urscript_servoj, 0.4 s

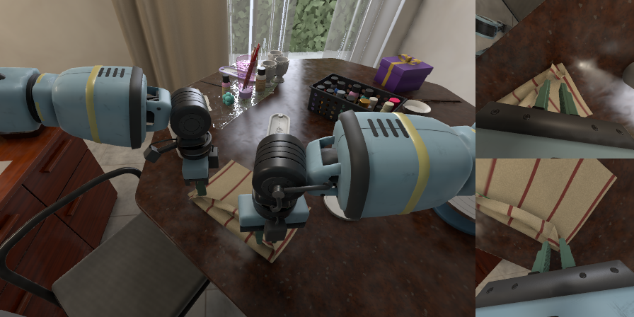R joints 127 13 -104 106 -89 77 76, 425 2 43, 1 -1 -100, 28 -96 1, 19. L joints 130 35 -110 100 95 -74 170, 519 171 43, -1 0 -100, 96 28 -1, 19. Torso joints 346. Base. Head 12 45. Camera 214 17 469, 69 15 -71, 21 -98 0
servoj([2.2099, 0.2216, -1.8087, 1.8466, -1.5506, 1.3433, 1.3290]) # right
rq_move(211) # right
servoj([2.2756, 0.6134, -1.9232, 1.7515, 1.6609, -1.2990, 2.9594]) # left
rq_move(212) # left
set_torso([0.346])
set_base([0.000, 0.000, 0.0000])
set_head([0.2092, 0.7844])

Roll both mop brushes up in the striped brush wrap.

servoj([2.2198, 0.2925, -1.7935, 1.7584, -1.5165, 1.3686, 1.1652]) # right
rq_move(196) # right
servoj([2.2584, 0.4873, -1.8871, 1.5170, 1.7206, -1.3393, 2.8489]) # left
rq_move(195) # left
set_torso([0.349])
set_base([0.000, 0.000, -0.0001])
set_head([0.2069, 0.7843])
